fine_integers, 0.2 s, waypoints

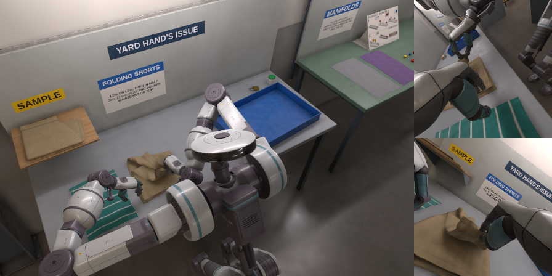R 509 78 924, 48 3 -88, 88 5 48, 0, tips 21 52 151, 28 71 155, 5 68 153. L 469 318 894, 1 -1 -100, -7 100 -1, 49, tips 21 -23 153, 30 -93 155, 6 -93 155. Base. Camera -496 492 2328, 57 -38 -73, -53 -85 2
50867,7771,92415,18928,20027,5213,0,2078,5199,15082,2837,7086,15476,521,6798,15318,46899,31800,89435,-1132,31280,-165,4930,2077,-2336,15350,2983,-9287,15469,568,-9324,15465,0,0,0

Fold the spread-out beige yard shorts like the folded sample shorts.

49662,7722,90532,18787,19902,5336,0,2580,7743,13957,2881,4783,14462,615,5960,14910,46888,31778,89394,-1132,31285,-175,4940,2091,-2308,15351,2979,-9256,15451,571,-9333,15461,7,-4,1
